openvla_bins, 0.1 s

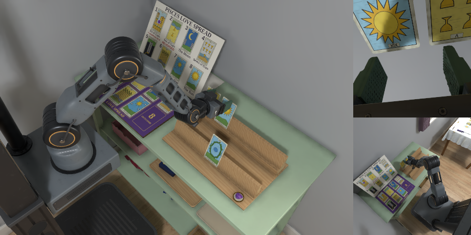R 168 -70 1306, 70 -29 66, -68 -56 48, 74. Base. Camera 1121, 0 -64 -76

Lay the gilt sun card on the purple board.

133 131 129 133 132 124 200 128 128 128
